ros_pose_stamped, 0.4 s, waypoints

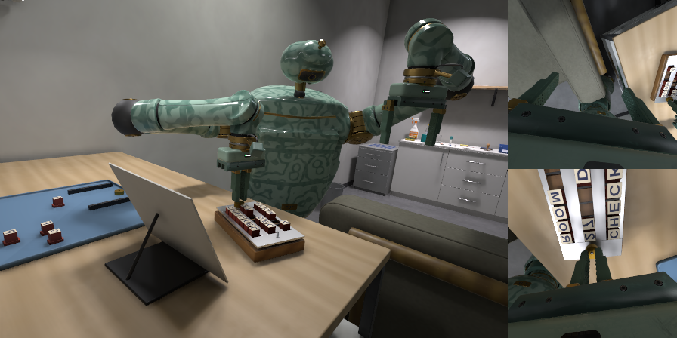R 421 -226 63, 0 0 -100, 43 -90 0, 12. L 512 142 231, 0 0 -100, 0 -100 0, 110. Base. Camera 1079 -331 301, -95 20 -24, 19 98 6
right_pose: {position: {x: 0.4206, y: -0.2259, z: 0.0628}, orientation: {x: 0.975, y: 0.221, z: 0.001, w: 0.002}}
right_gripper: {position: 0.0119}
left_pose: {position: {x: 0.5124, y: 0.1424, z: 0.2312}, orientation: {x: -1.000, y: 0.000, z: 0.001, w: 0.000}}
left_gripper: {position: 0.1100}
base: {forward: 0.0000, left: 0.0000, turn_left: 0.000}

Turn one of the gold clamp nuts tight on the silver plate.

right_pose: {position: {x: 0.4206, y: -0.2260, z: 0.0625}, orientation: {x: 0.778, y: 0.628, z: 0.002, w: 0.002}}
left_pose: {position: {x: 0.5123, y: 0.1425, z: 0.2312}, orientation: {x: -1.000, y: 0.000, z: 0.001, w: 0.000}}
base: {forward: 0.0000, left: -0.0001, turn_left: 0.000}
